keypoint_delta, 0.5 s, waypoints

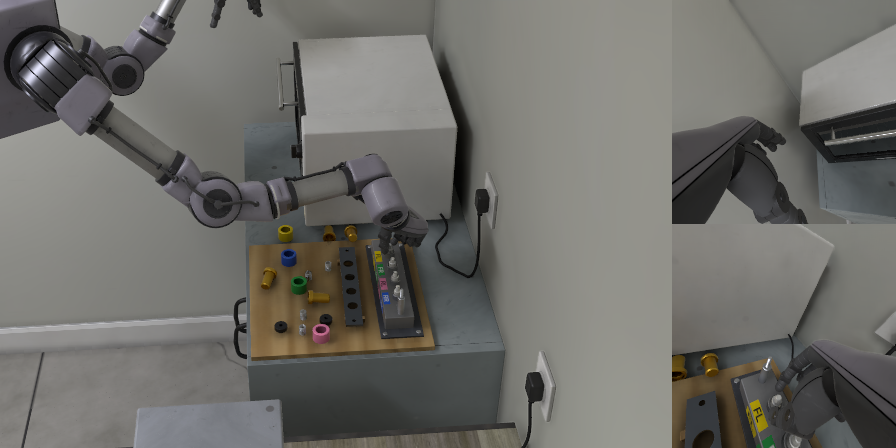R 110 1289 1671, -21 97 15, 71 5 71, 10, tips 16 29 124, 22 64 126, 5 44 64, -12 42 58, -28 40 52. L -241 1026 2212, 0 100 0, -82 0 -57, 96, tips 15 12 123, 26 -105 124, 5 -106 125, -16 -106 122, -40 -102 103. Base. Camera 1354, 0 59 80, 100 0 0

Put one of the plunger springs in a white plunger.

R421494511531507477517505477t499500500i500500500m500500510r500498508l500498507 L500500500 B500500500
